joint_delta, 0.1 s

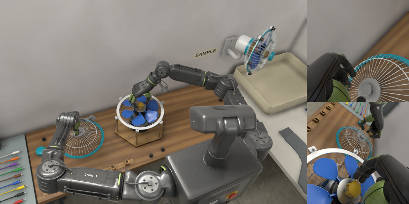R joints 88 17 -82 74 102 -63 -29, 529 45 181, 0 -1 -100, 14 99 -1, 44, tips 15 17 124, 23 76 125, 6 76 125, -10 41 66, -22 39 60. L joints 96 63 -112 88 82 -38 18, 567 363 92, 0 0 -100, -98 22 0, 25, tips 16 -19 107, 16 -75 108, 6 -43 74, -10 -40 66, -21 -39 59. Torso joints 401. Base. Camera -281 403 1222, 58 -31 -76, -41 -91 6

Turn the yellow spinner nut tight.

R484456538402566405292501t500500500i500500500m500500500r500500500l500500500 L500500500501499500501501t500500500i500500500m500500500r500500501l500500501 B500500500
